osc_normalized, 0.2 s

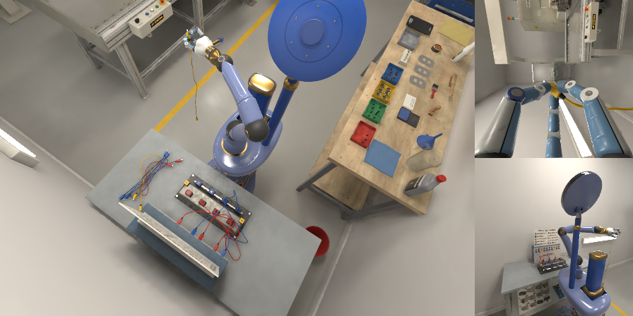R -82 -374 560, -27 -95 -14, 50 -2 -86, 13, tips 0 -14 146, 13 7 147, -13 8 147. Base. Camera 592 259 1315, -35 -15 -92, -54 84 7

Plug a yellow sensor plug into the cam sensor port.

[0.000, 0.000, 0.000, 0.000, 0.000, 0.000, 1.00, 0.000, 0.000, 0.000, 0.000, 0.000, 0.000, 0.000, 0.000, 0.000, 0.000, 0.000, 0.000]
